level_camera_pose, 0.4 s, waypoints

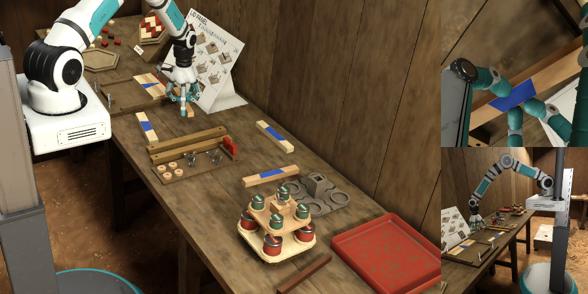R -91 962 1728, 0 100 1, 94 -1 35, 22, tips 0 -19 133, 99 -32 140, 10 16 133, -10 16 133, -100 -32 140. Base. Camera 1827, 3 56 83, 100 -5 0
R477741682500600501594499535022t500500500i500500500m500500500r500500500l500500500 B500500500

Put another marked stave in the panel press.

R454731694501600500591499542007t500507496i492503505m497494496r503493495l501500500
